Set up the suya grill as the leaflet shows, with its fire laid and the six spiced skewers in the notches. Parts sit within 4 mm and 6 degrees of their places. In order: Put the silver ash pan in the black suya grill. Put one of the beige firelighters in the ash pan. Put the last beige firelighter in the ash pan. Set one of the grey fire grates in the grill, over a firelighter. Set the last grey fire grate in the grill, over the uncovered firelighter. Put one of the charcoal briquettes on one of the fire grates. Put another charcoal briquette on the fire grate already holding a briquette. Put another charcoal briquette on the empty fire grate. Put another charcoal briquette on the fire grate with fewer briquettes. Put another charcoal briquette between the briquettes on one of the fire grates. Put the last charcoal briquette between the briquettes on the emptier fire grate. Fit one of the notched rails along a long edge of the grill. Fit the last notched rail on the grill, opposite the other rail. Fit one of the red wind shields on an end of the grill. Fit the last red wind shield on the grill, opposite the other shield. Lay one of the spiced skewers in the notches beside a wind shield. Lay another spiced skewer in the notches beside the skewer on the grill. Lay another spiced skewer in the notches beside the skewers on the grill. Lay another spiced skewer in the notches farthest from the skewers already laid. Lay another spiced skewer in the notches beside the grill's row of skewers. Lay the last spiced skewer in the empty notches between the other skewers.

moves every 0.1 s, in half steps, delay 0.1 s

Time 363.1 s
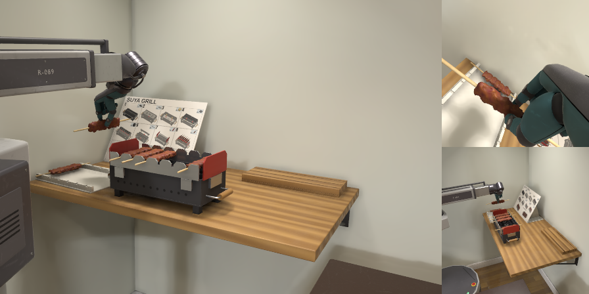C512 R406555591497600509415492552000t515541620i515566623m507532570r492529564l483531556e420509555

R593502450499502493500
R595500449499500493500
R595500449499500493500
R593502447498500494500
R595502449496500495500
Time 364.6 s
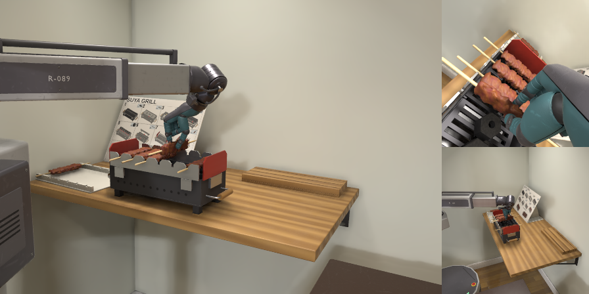C512 R466566557500600500411500546000t516541620i515566623m507532570r492529564l483531556e473515532

R498502501500500500500
hold
R501504502500498500500
R500514503498496501500
R498524504497492505500t505534478
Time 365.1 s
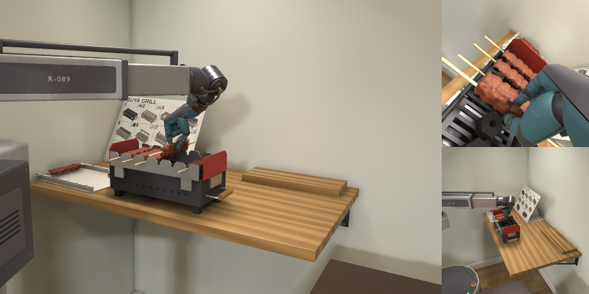C512 R466566557500600500411500545000t516541620i515566623m507532570r492529564l483531556e473515532

R500530503
R501530502
R500526500
R500520500
R500512500
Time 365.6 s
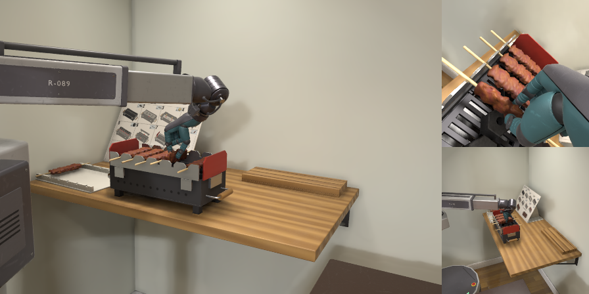C512 R466573558498600498409499542000t515541620i515566623m507532570r492529564l483531556e475522534

hold
hold
Rt504527485i508460482
Rt501510496i502485497r500500499
Rt500500499i500501500r500500501
Rt500500499r499500500
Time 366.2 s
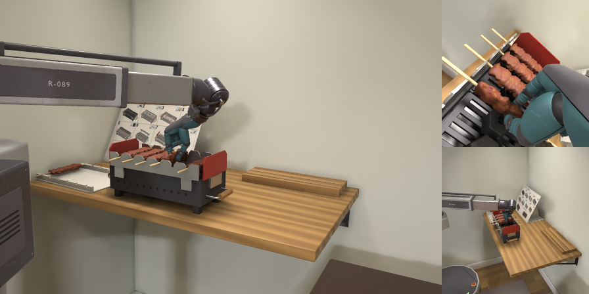C512 R466574558498600498409499542000t516540620i515566623m507532570r492529564l483531556e475523534

Ri500501500r500500499
Rt500501500r500500499
Rt500498500i500502500
hold
hold
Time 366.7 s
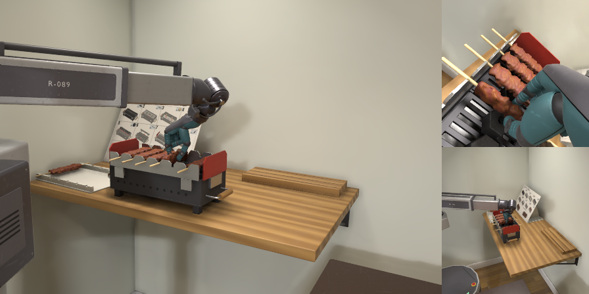C512 R466574558498600498409499542000t515537620i515569623m507532570r492529564l483531556e475523534

Rt500497501m500500504r500500503l500499503
Rt500493501m500501507r499501507l500500505
Rt500493501i500499500m500500509r499501505l499501510
R498502501t500495501m500503510r499500503
R492492503502504496500i500498500r500501503l500500503
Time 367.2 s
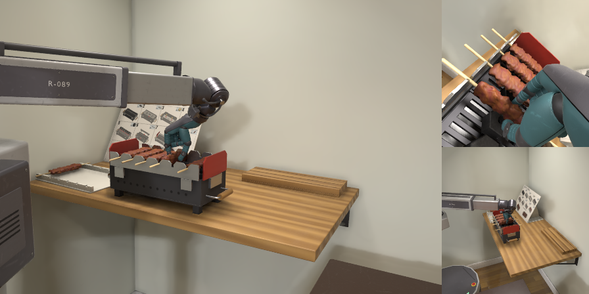C512 R466574558498600498409499542005t515531621i515570623m507532577r492530570l483531562e475523534

R488480504502506493500i500498500m500502504r500501503l500501502
R491474502499504493500t500499500i500498500m499501503r500501503l501501502
R497472502498502494500t500501500i500497500m499501504r499501505l500501505
R492480506t500504500i501495499
R483492508499500498500i501495499
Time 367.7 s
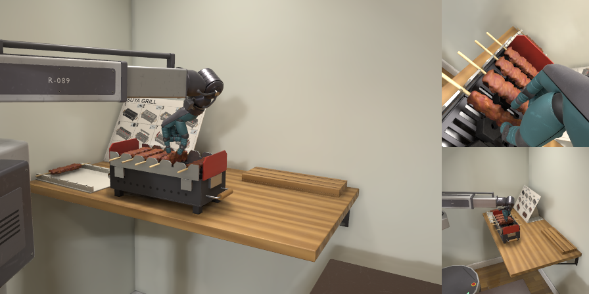C512 R464568558503600499411503545008t515528622i515567623m506535585r492531576l482532568e471517533

R479498512500500497500t500500499i500499500m500501500
R477500513t500498500m500500498r500500498l501500500
R480504510500500500500t500501501i499504501m500501500r501500500l501501501
R483510508t500503501i500499500m500500501
R491514505t500501500m500500501
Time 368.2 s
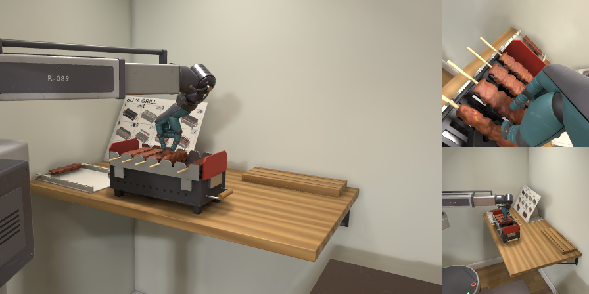C512 R459567561505600498411505545005t515530622i515565623m506536586r491531578l482532570e465515535

R500514503t500501499i500497499m500499499r500500498l500500499
R509510498t500501500i500498500m501500500r499500500l500500501
R513506495t500502500m500500499r499500499l501500500
R514504492m500500499r500499499l501500499
R514506492m500499498r500499498
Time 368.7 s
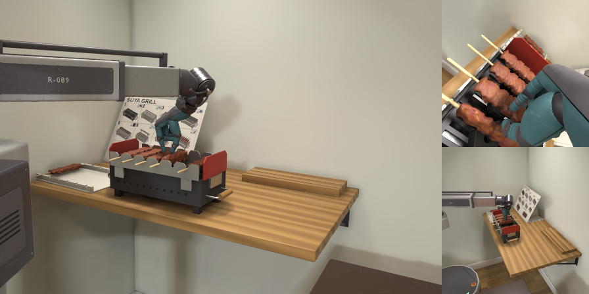C512 R460569561504600498411505545001t515533622i516563622m506536586r491531578l482532570e466517535

R513506495t500499500m500500501r500500501l500500501
R513506495r500500501
hold
hold
hold
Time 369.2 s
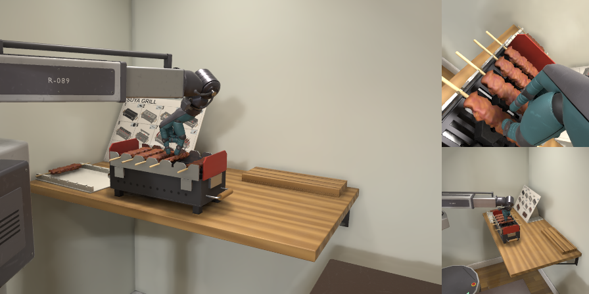C512 R463570559504600499411504545001t515533622i516562622m506536587r491531579l482532570e469518534

hold
R501504502499500498500
R503506500
R503508500
R504510499
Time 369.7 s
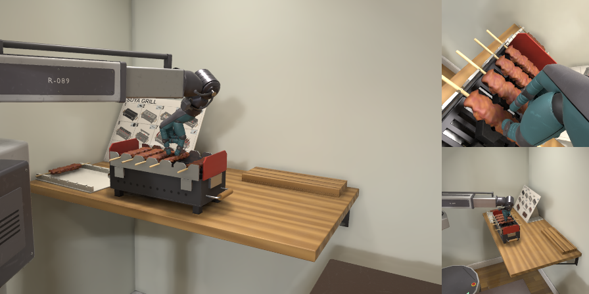C512 R463570559505600498411505545001t515533622i516562622m506536587r491531579l482532570e469518534

R504508499
R502506499
R502506499
R503506500
R501506502
